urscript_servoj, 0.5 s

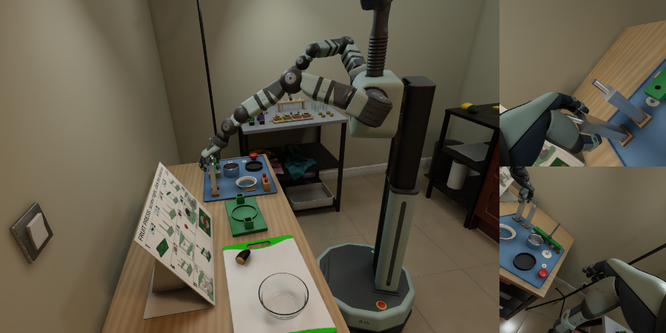R joints 157 59 44 127 54 -2 -32, 465 -234 1157, 6 10 -99, 98 17 8, 81, tips 13 -10 103, 18 89 104, 3 90 105, -11 90 102. L joints 114 -11 -21 67 -6 -15 35, 688 246 985, 0 0 -100, -93 -38 0, 38, tips 13 -14 104, 20 -65 105, 5 -65 105, -8 -34 56. Torso joints 798. Base. Camera 204 1248 1529, 27 -85 -45, -96 -26 -7
servoj([2.7409, 1.0268, 0.7615, 2.2115, 0.9440, -0.0401, -0.5667]) # right
rq_move(0) # right
set_thumb([0.013, -0.010, 0.103]) # right
set_index([0.018, 0.089, 0.104]) # right
set_middle([0.003, 0.090, 0.105]) # right
set_ring([-0.011, 0.090, 0.102]) # right
servoj([1.9849, -0.1987, -0.3749, 1.1661, -0.1104, -0.2545, 0.6039]) # left
rq_move(135) # left
set_thumb([0.013, -0.014, 0.104]) # left
set_index([0.020, -0.065, 0.105]) # left
set_middle([0.005, -0.065, 0.105]) # left
set_ring([-0.008, -0.034, 0.056]) # left
set_torso([0.798])
set_base([0.000, 0.000, 0.0000])

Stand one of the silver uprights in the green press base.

servoj([1.9835, -0.1986, -0.3749, 1.1621, -0.1104, -0.2571, 0.6039]) # left
rq_move(179) # left
set_thumb([0.013, -0.021, 0.105]) # left
set_index([0.020, -0.057, 0.105]) # left
set_middle([0.005, -0.057, 0.105]) # left
set_ring([-0.008, -0.034, 0.055]) # left
